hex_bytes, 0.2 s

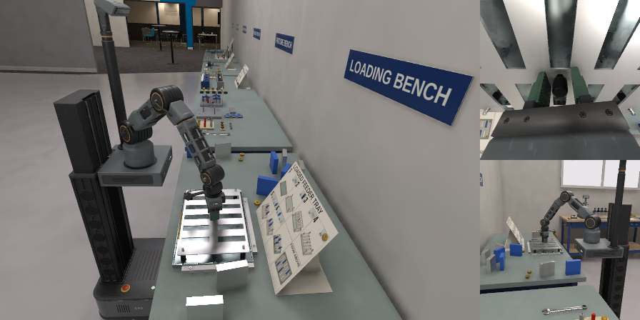R -79 716 852, 1 100 0, -29 0 96, 36. Base. Camera 779, 2 47 88, 100 -4 0

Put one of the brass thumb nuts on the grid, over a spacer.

7F480874E8008008009C9800800800
